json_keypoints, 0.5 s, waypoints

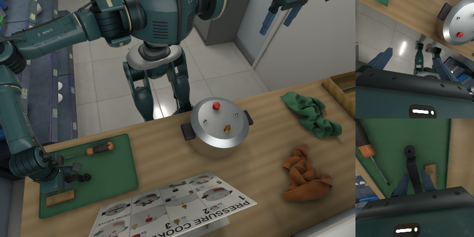R 380 -570 870, -1 0 -100, 98 -20 -1, 35. L 353 267 1209, 0 0 -100, 0 -100 0, 110. Base. Camera 677 -347 1552, -41 31 -86, 51 86 7
{"right": {"points": [380.9, -570.2, 989.9, 353.2, -564.4, 870.1, 407.0, -575.5, 869.7]}, "left": {"points": [353.1, 266.9, 1328.9, 353.1, 201.9, 1209.0, 353.0, 331.9, 1208.9]}, "base": [0.0, 0.0, 0.000]}

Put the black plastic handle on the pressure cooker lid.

{"right": {"points": [380.7, -570.2, 990.1, 370.2, -567.9, 870.2, 389.8, -572.1, 870.1]}, "left": {"points": [353.3, 266.7, 1328.8, 353.3, 201.7, 1208.7, 353.2, 331.7, 1208.8]}, "base": [-0.1, -0.3, 0.000]}
